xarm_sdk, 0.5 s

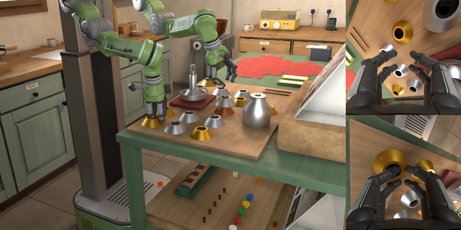R 384 -233 34, -11 29 -95, -33 89 31, 6, tips 18 -10 147, 18 12 147, -18 9 147, -18 -12 147. L 524 57 102, 24 27 -93, -57 -74 -35, 26, tips 18 21 146, 18 -21 146, -18 -21 146, -18 21 147. Base. Camera 974 -1160 481, -46 80 -38, 87 49 -3
right.set_servo_cartesian([384.3, -233.4, 34.3, 161.9, 0.0, -159.9])
right.set_gripper_position(42)
right.move_thumb(18.4, -10.0, 146.6)
right.move_index(18.4, 12.3, 146.8)
right.move_middle(-18.4, 9.2, 147.1)
right.move_ring(-18.4, -11.9, 146.6)
left.set_servo_cartesian([523.7, 57.3, 102.2, -159.3, -1.4, -37.7])
left.set_gripper_position(178)
left.move_thumb(18.4, 21.0, 146.3)
left.move_index(18.4, -21.4, 146.5)
left.move_middle(-18.4, -20.6, 146.5)
left.move_ring(-18.4, 20.8, 146.9)
base.move(0.0, 0.0, 0.0)

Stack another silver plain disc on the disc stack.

right.set_servo_cartesian([405.1, -216.9, 65.4, 163.6, -0.1, -170.0])
right.set_gripper_position(0)
right.move_thumb(18.4, -3.0, 144.1)
right.move_index(18.4, 3.0, 143.6)
right.move_middle(-18.4, -1.2, 143.4)
right.move_ring(-18.4, -2.5, 144.0)
left.set_servo_cartesian([464.6, 167.3, 69.5, -161.8, -0.1, -21.2])
left.move_thumb(18.4, 21.4, 146.3)
left.move_index(18.4, -21.3, 146.5)
left.move_middle(-18.4, -21.2, 146.1)
left.move_ring(-18.4, 20.9, 146.8)
